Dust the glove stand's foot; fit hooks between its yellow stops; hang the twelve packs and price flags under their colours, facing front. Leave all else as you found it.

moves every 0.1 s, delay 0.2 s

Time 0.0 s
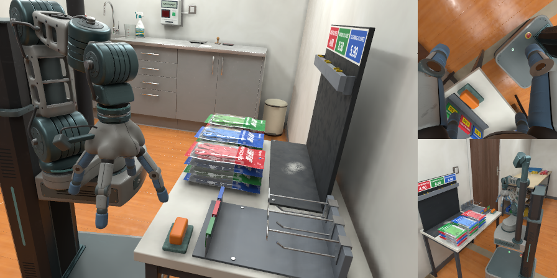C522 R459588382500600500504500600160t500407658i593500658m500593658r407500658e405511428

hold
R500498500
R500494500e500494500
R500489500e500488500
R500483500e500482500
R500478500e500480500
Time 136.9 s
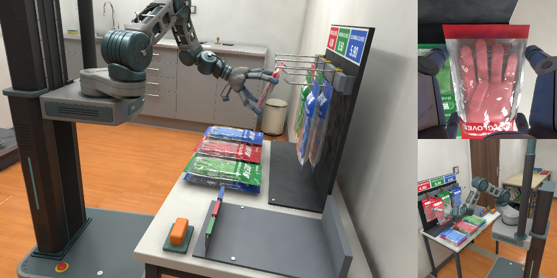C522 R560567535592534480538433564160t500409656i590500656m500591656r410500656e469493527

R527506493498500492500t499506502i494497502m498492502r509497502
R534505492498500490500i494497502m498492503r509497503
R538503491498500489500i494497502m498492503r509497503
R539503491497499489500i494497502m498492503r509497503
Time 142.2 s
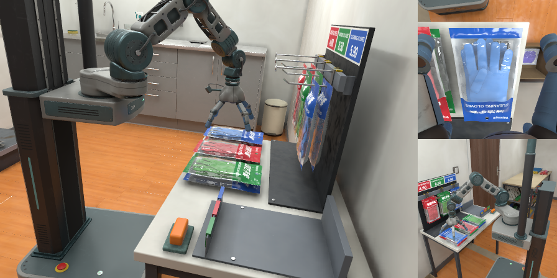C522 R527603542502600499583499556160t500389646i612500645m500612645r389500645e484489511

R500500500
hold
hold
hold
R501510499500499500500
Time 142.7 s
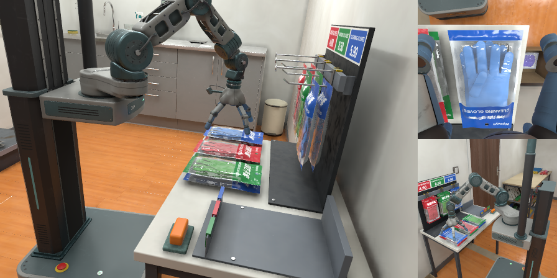C522 R527604542500600500583500556160t500389646i612500645m500612645r389500645e485489511

R501519498
R501522499
R501519500
R500517500500500500500
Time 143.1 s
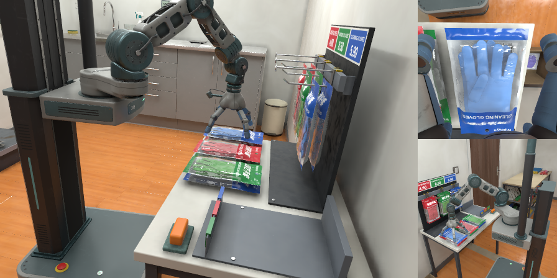C522 R527610542500600500583500556160t500389646i612500645m500612645r389500645e487493512

R499515500
R500508500
hold
R500500499
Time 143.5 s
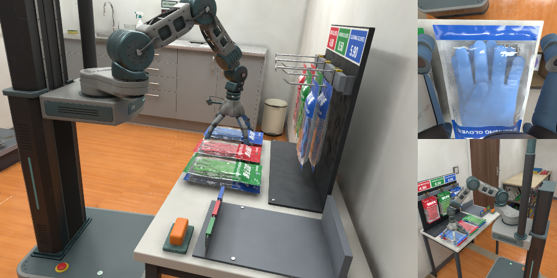C522 R527616542500600500583500556160t500389646i612500645m500612645r389500645e489496514

hold
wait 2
R500499500t500506505i494500505m500494505r506500505
R500498500t500512509i488500509m500488509r512500509
R500497500t500513509m500487509
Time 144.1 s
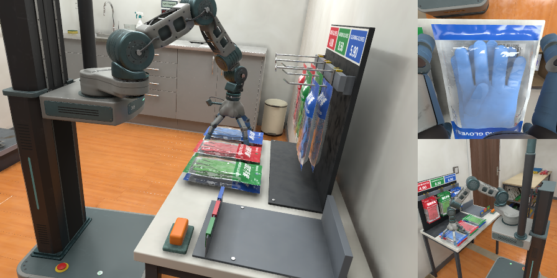C522 R527616542500600500583500556160t500389646i612500645m500612645r389500645e489496514

R500497500t500502501i499500500m500497501r501500500
Rt500506502i491500504m500490504r508500503
R500499500t500511504i482500507m500482507r517500506
Rt500516506i475500509m500476509r524500509
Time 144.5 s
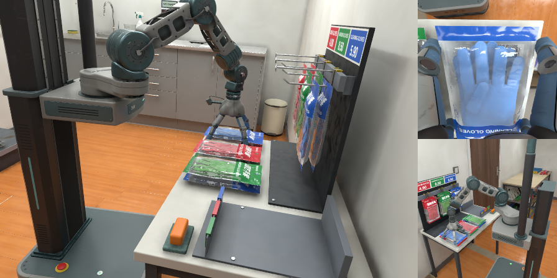C522 R527615542500600500583500556160t500396652i606500650m500605651r395500651e489496514

hold
hold
Rt500511504
Rm500484505
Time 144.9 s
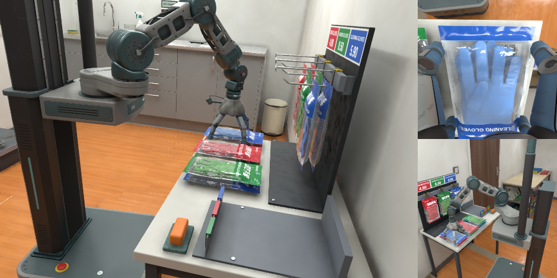C522 R527614542500600500583500556160t500404654i597500654m500596654r403500654e489495514

R500500500r515500505
R500494500
R500486499
R499477496499500496500
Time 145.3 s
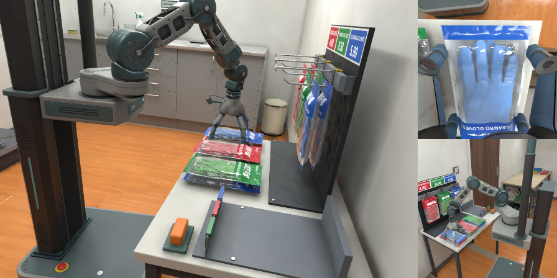C522 R527614542500600500583500556160t500408656i592500656m500592656r408500656e488495513

R499471491498500492500t500507502
R499468481497500487500i490499503r512499503
R499468470497500484500i490499503r512499503
R499470461496500482500i490499503r512499503
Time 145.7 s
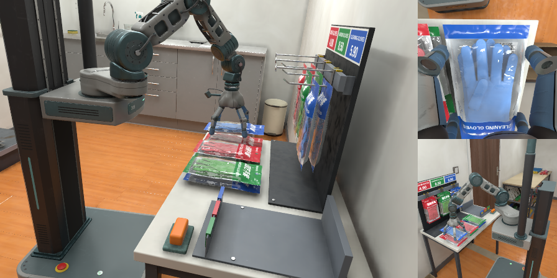C522 R528603538511599498582492556160t500409656i591500656m500591657r409500656e480486509

R499473455495500482500i490499503r511499503
R499476452495500481500i490499503r511499503e464483475
R499479451495500481500i490499503r511499503
R499481450496501481500i490499503r511499503
